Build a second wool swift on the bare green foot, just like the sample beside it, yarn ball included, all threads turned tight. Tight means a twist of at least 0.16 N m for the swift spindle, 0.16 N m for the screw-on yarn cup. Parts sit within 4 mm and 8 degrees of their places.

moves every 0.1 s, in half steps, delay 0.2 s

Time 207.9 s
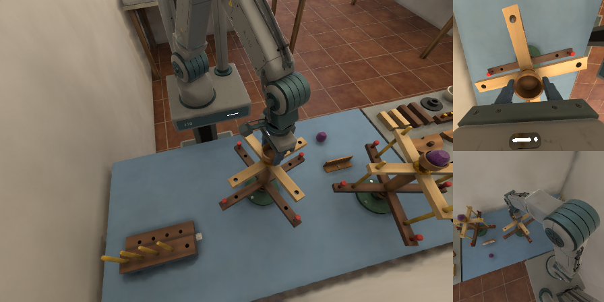C558 R527633329499600501483499599058e486529393

R504500501498620499500
R504500501498594499510
R503500499500550500500
R502500501
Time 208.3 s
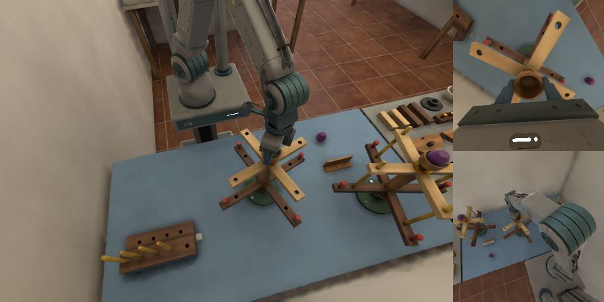C558 R527633329500600500553500585058e489529395

hold
R498500499499474502500
R500500500499430502500
R500500500500394500500
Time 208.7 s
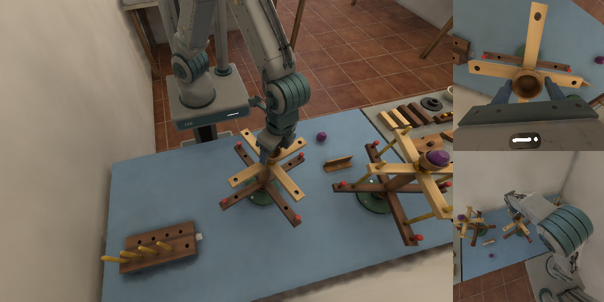C558 R527633329500600500571500571068e490529396

R498498499500382500500
R498500499500380500500
R500500500500380500500
R500500500500380500500
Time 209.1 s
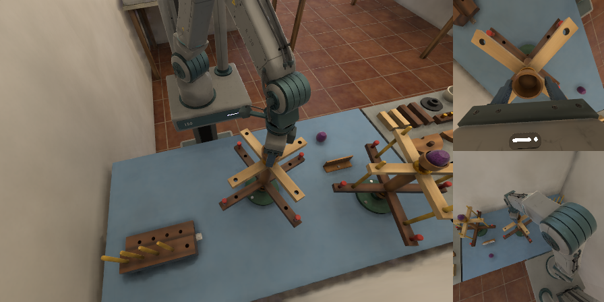C558 R527633329500600500506500600068e487529394

R500498500500380500500
R500500500499380502500
R500500500499382502500
R500500500499382502500
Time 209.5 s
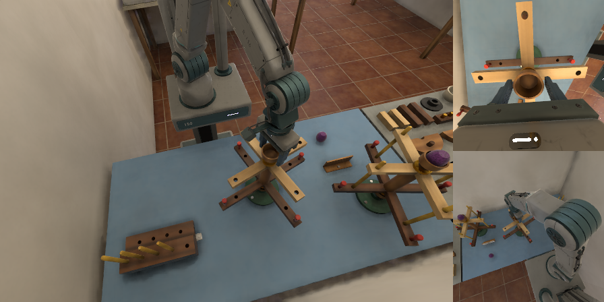C558 R527633329500600500438500578068e484528392

R500500500502380501500
R500500500502380501500
R500500500500380500500
R500500500499380502500
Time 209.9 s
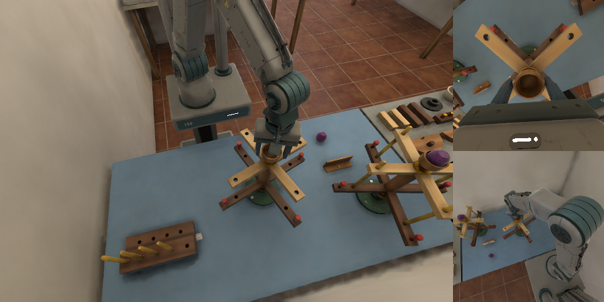C558 R527633329500600500400500507068e482528390

R499500502499380502500
R500500500502380501500
R500500500502380501500
R498500499500380500500
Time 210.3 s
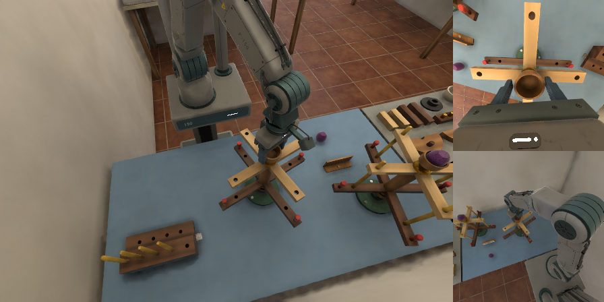C558 R527633329500600500436500423068e478529388

R500500500499382502500
R500500500499382502500
R500500500499380502500
R500500500500404500500
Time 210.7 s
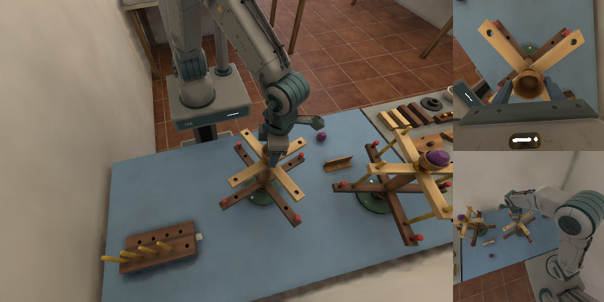C558 R527633329500600500514500401068e475529385

R499500502500450500500
hold
hold
hold
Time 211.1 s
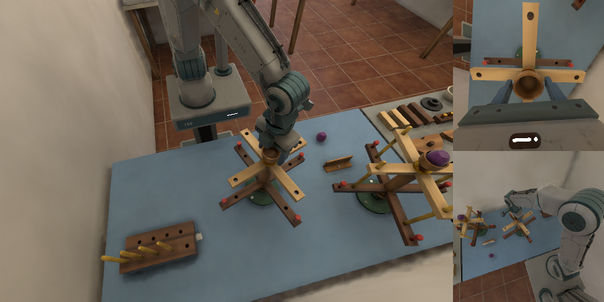C558 R527633329500600500562500422068e473529384

R498500499500500500487
hold
hold
hold
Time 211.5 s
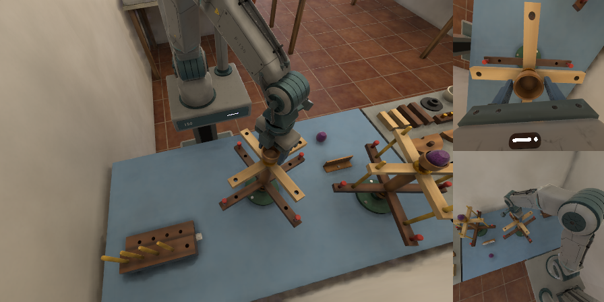C558 R527633329500600500563500422057e473529384

R500500500500508500500
R500500500500544500497
R500500500500584500500
R500500500501606498500
R500500500501612498500
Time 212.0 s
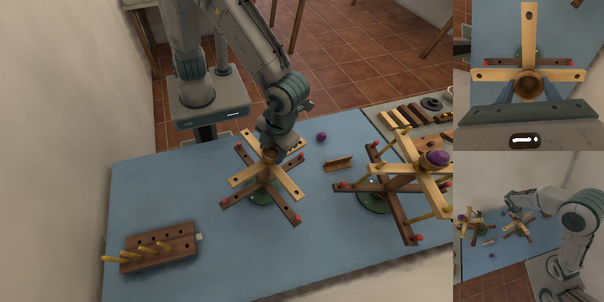C558 R527633329500600500547500412057e475529385

R500500500501612498500
R500500500500614500500
R499500502500614500500
R499500502500612500500
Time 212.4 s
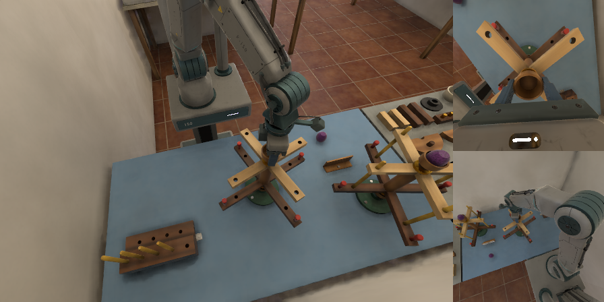C558 R527633329500600500481500402057e477529386

R501500503501612498500
R501500503499612497500
R501500503500612500500
R501498503501612498500
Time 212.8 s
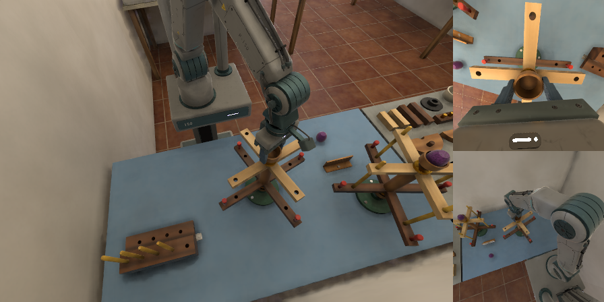C558 R527633329500600500412500453057e480528389

R502498501501612498500
R502500501499612497500
R502500501500612500500
R502500501500614500500
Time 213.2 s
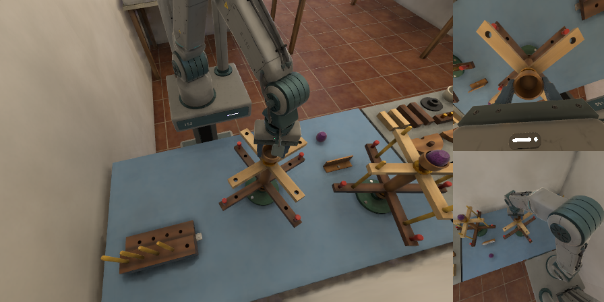C558 R527633329500600500402500519057e482528391

R502500501501614498500
R500500500499614497500
R500500500500614500500
R497500501500610500500
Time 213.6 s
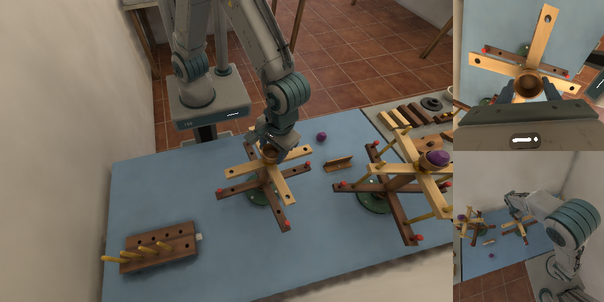C558 R527633329500600500444500583058e485529392

R499500502500588500500
R497500501500560500497
R499500502500534500495
R501500503500516500500
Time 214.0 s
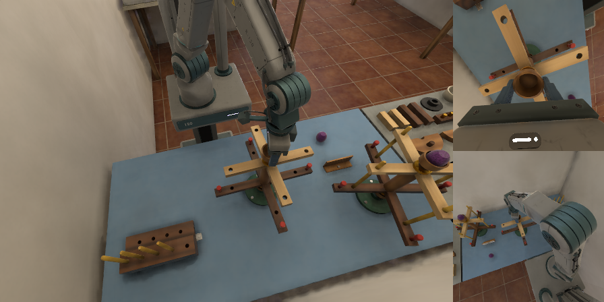C558 R527633329500600500512500599058e488529394

R499500502500506500500
R499500502500504500500
R499500502500504500508
hold
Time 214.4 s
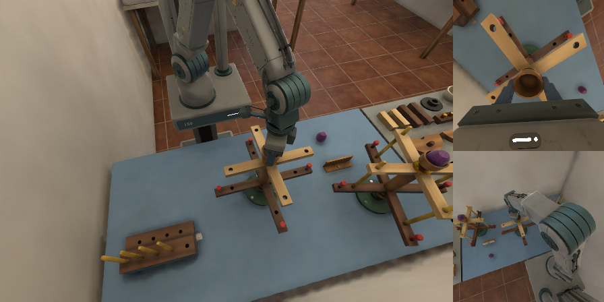C558 R527633329500600500528500596056e488529394

hold
hold
hold
R499500502500500500513
hold
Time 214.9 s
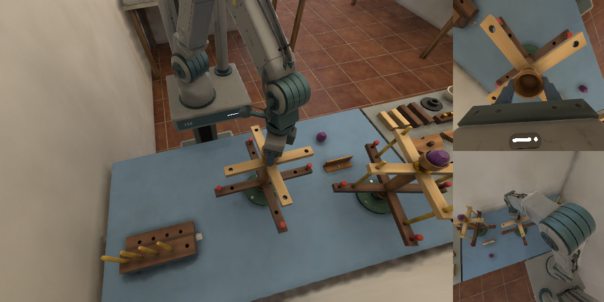C558 R527633329500600500529500596056e488529395

hold
hold
R500490500
R499472502
R494462498500498500500
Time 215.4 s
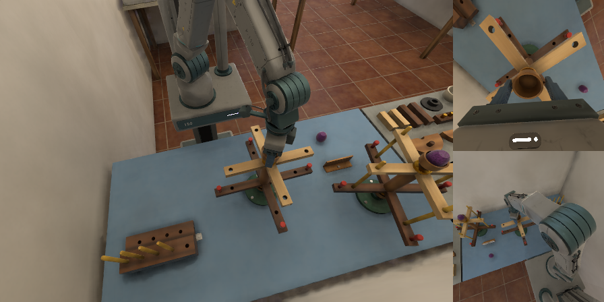C558 R527633329500600500530500596069e488529395

R487462494500494500500
R468468483500486500500
R445468471500476500500
R422472458500468500500
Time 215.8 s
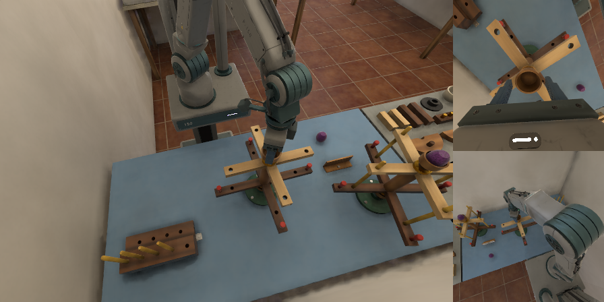C558 R526626329500600500527500596069e485527397

R411480446500464500500
R408496439502460501460
R409508435501460503500
R412520434499460502500
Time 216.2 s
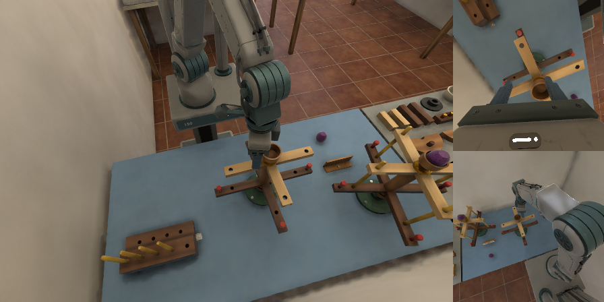C558 R513621321500600500508500600069e480526395

R415528432500460500500
R417536430500458500500
R418540429499458502500
R418540432499460502500
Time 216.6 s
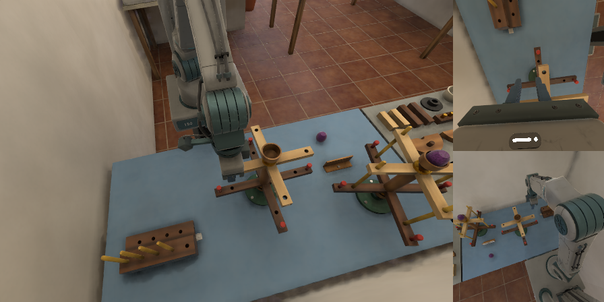C558 R493625306500600500476500597029e477530383

R419538434500460500500
R417538433500460500500
R416538435499460502500
R415536437499458502500
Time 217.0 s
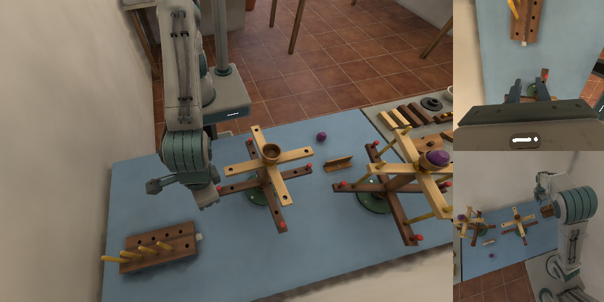C558 R478632294500600500453500588029e474535373

R412532437499458502500
R414532441500462500500
R420530447500464500500
R437530458500470500500
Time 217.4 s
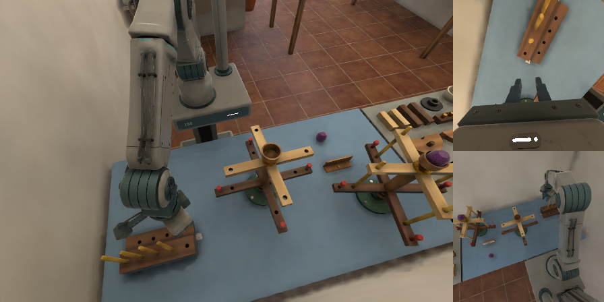C558 R461640281500600500430500571029e467543361

R455530470497476501500
R474524485497484501500
R490512493
hold
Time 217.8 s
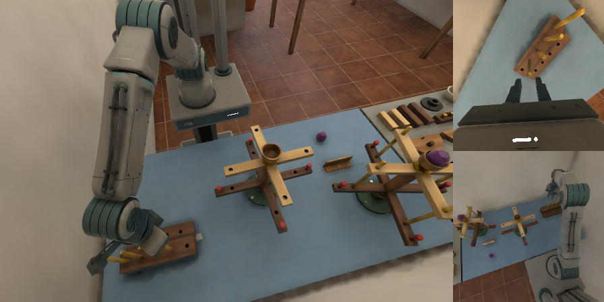C558 R447647272500600500415500553029e458552352

hold
hold
hold
R498518499
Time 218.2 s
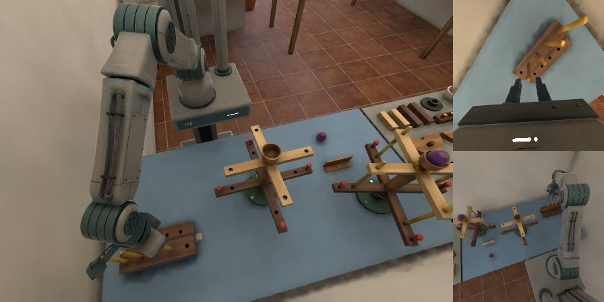C558 R446648271500600499414500551029e458552351

R498538499
R498552499503502499500
R499546497
R499530497
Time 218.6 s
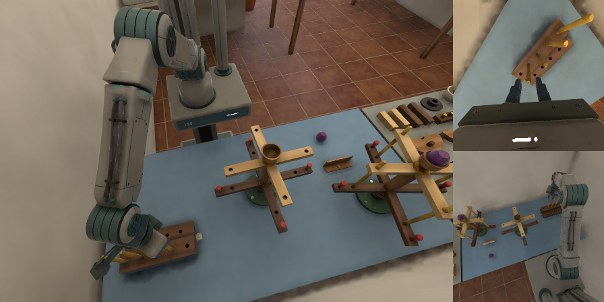C558 R446653271500600499414500552029e458553350

hold
hold
R499500502500500500470
hold
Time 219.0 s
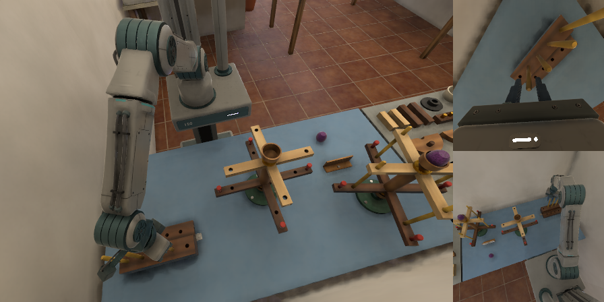C558 R446658271500600500415500552029e458557347

R500500500
hold
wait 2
R500480500
R500458500
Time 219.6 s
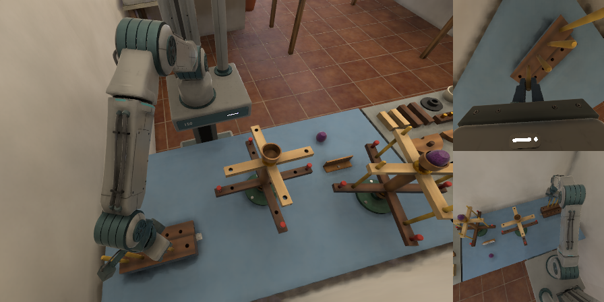C558 R446658271500600500415500552011e458557347

R499432502
R501422503
R501430503
R506448506500498500500
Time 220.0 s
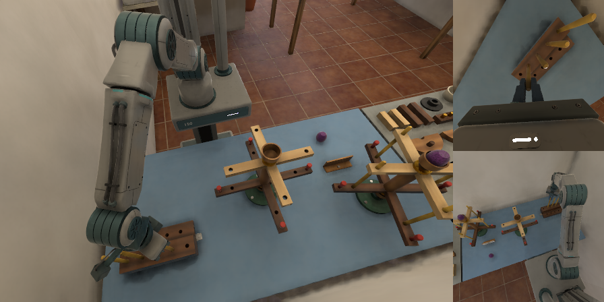C558 R446651271500600500415500552011e458554350

R519462518500492500500
R537462531500486500500
R555452548500478500500
R565442555500472500500
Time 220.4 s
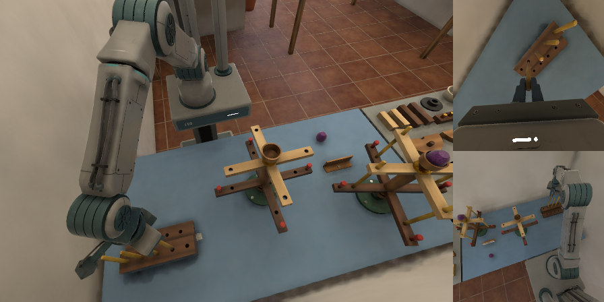C558 R447639272500600500414500550011e459549354

R572434557502468501500
R573432556502466501500
R575430554502466501500
R573428553501466498500
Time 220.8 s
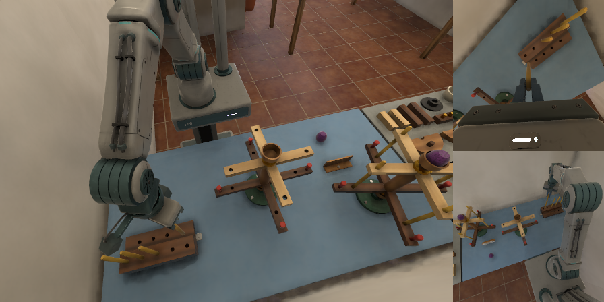C558 R462626284500600500405500531011e464537369

R571426552501466498500
R570426554500466500500
R571428556502466501500
R572432562502468501500
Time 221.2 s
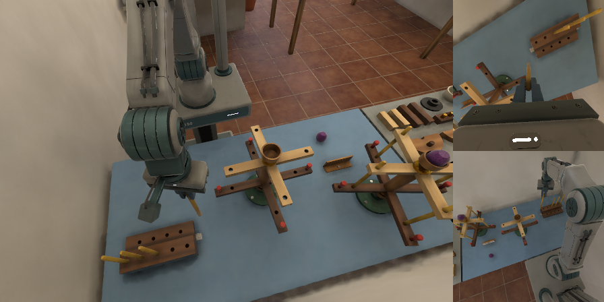C558 R476612294500600500400500507011e466530381

R564440566501468498500
R557450569501470498500
R545466563500478500500
R535480552502488501500
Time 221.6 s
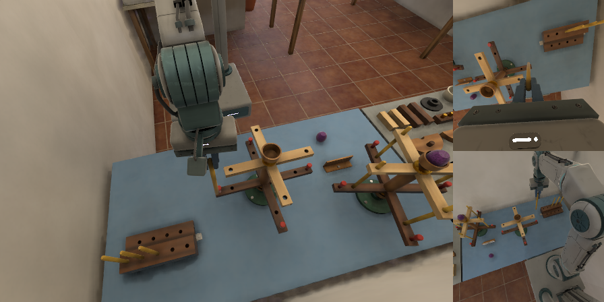C558 R488600305500600500401500487011e467526390

R525494543
R517502535
R508504520
hold
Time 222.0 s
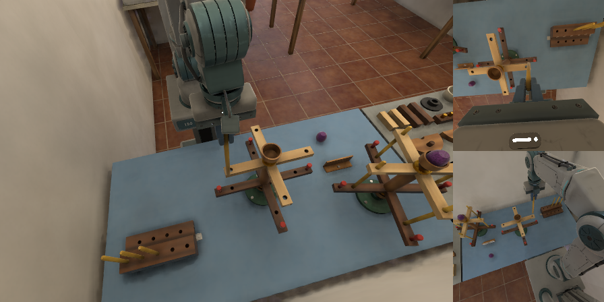C558 R496595317500600500403500477011e467523399

hold
R500500500
hold
hold
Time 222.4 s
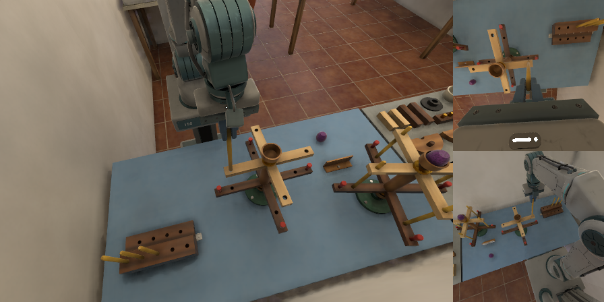C558 R497595319500600500403500477011e467523401

hold
R499508504500498500509
R499516512
R499524512
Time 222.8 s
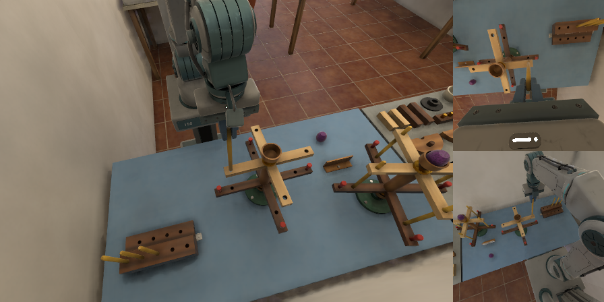C558 R497596320500600500403500477011e467523401

R501528506498500499509
R500538500
R498548499
R497560501
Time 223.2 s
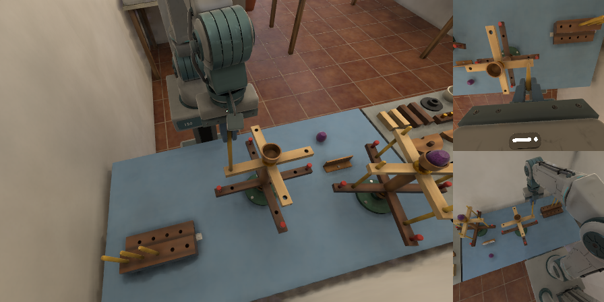C558 R497601321500600500403500476011e467523402

R497570501
R498576499
R500576500
R500572500
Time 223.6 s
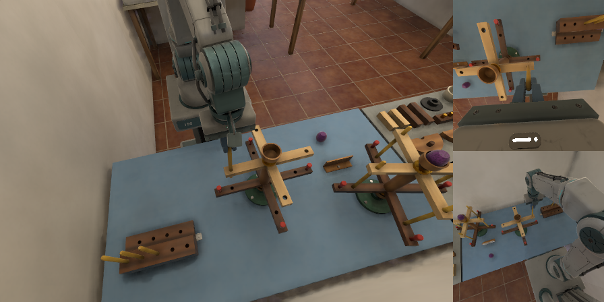C558 R497613321500600500403500476011e467523400

R500568500
R500558500
R502544501
R502524501
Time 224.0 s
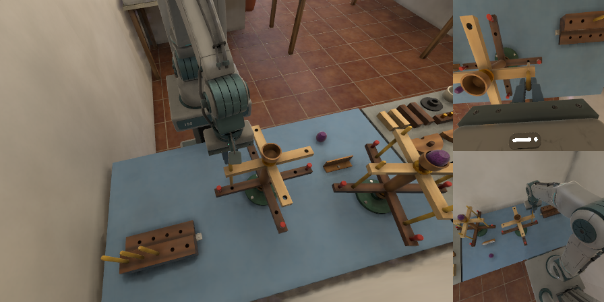C558 R497628321500600500403500476011e469525394

hold
hold
R499500502
hold
hold
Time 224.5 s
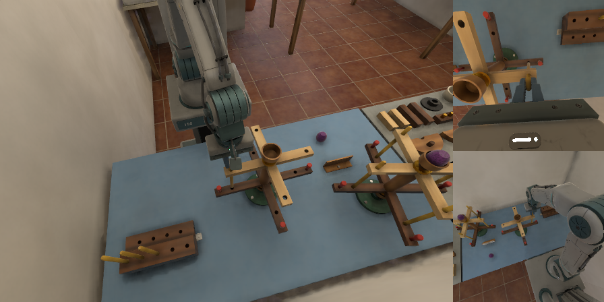C558 R497632321500600500403500476011e470526391

hold
R499506502498500499490
R498512503
R498518503
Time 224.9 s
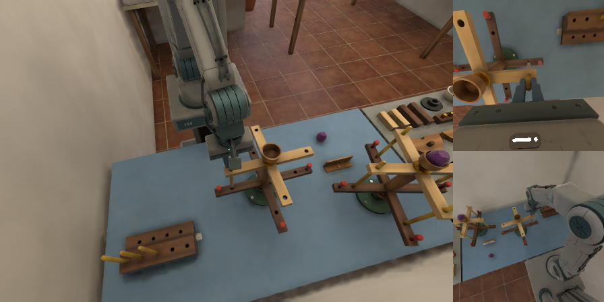C558 R497632321500600500403500476011e470526391

R499520502
R502522501
R501518503
R499512502
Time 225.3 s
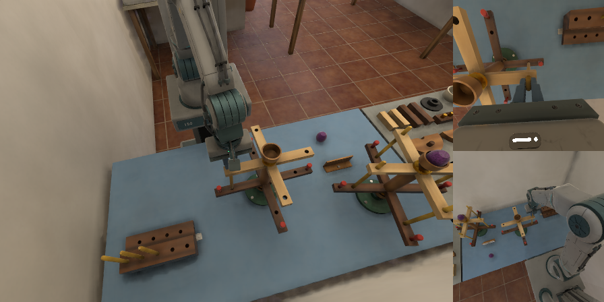C558 R497636322501600499403500476011e470526390

hold
R500500500500500500500
hold
hold
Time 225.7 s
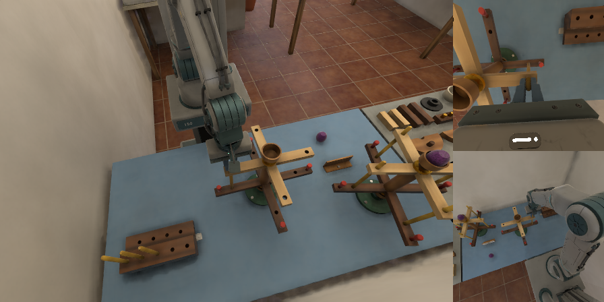C558 R497638322501600499403500476011e470527389

hold
R500500500500500500515
hold
hold
hold
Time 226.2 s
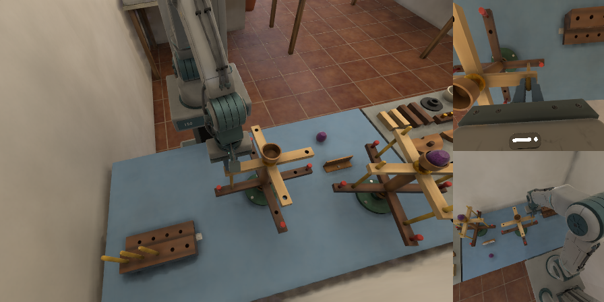C558 R497638322501600499403500476025e470527390

R500498500
R500482500
R498464499
R497456498498498499500
R490460493500494500500
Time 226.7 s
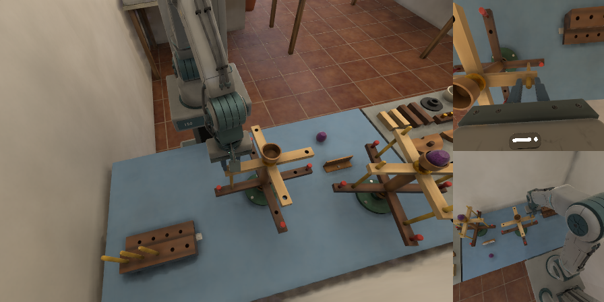C558 R497636322501600499403500476026e470526391

R476464479500484500500
R458466462500472500500
R442476450502466501500
R434488444501462503504
